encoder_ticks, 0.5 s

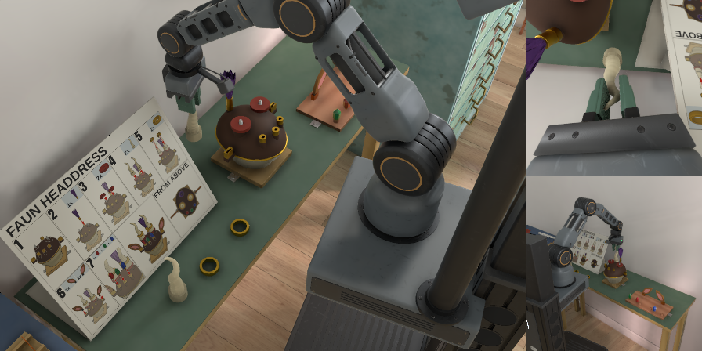R joints 11 38 90 1 51 -15, 561 -94 196, 1 1 -100, -7 100 1, 17. Torso joints 517. Base. Camera 32 754 1152, 24 -58 -78, -92 -38 0
2170,2483,3074,2055,2630,1878,17,517,0,0,2048

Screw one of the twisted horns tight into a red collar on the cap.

2211,2316,3212,2054,2663,1302,0,517,0,0,2048
